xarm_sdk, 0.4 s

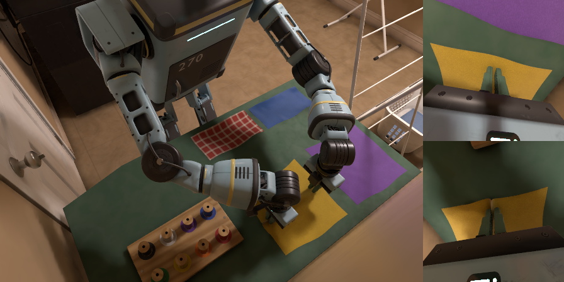R 576 -114 813, 0 0 -100, -100 9 0, 6. L 593 73 813, 0 0 -100, 99 -11 0, 7. Base. Camera 693 -447 1645, -45 37 -81, 63 78 0
right.set_servo_cartesian([576.2, -113.9, 813.5, -179.8, 0.0, -95.1])
right.set_gripper_position(43)
left.set_servo_cartesian([593.2, 73.2, 813.5, 179.7, 0.2, 83.8])
left.set_gripper_position(51)
base.move(0.0, 0.0, 0.0)

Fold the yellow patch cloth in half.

right.set_servo_cartesian([577.4, -114.7, 809.5, -179.8, 0.0, -95.1])
right.set_gripper_position(4)
left.set_servo_cartesian([593.4, 73.2, 813.4, 179.7, 0.2, 83.8])
left.set_gripper_position(12)
